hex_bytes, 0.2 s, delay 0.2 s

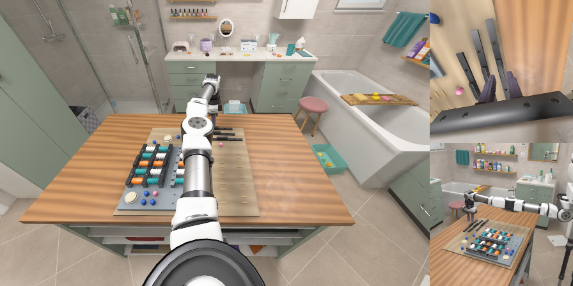R -7 525 706, 1 100 0, 0 0 100, 25. Base. Camera 589, 0 70 71, 100 0 0

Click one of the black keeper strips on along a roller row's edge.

80D8018CD80080081EC69800800800
